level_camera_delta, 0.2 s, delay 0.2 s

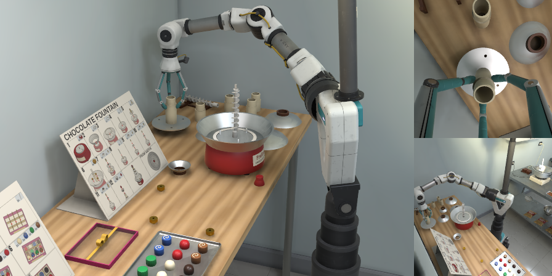R -142 967 2431, 0 100 0, 19 0 -98, 38, tips 0 -23 198, 22 13 199, -23 13 199. Base. Camera 1078, 0 42 91, 100 0 0

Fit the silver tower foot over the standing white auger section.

R534414458500499500486t500523493i468482487m533482487 B500500500
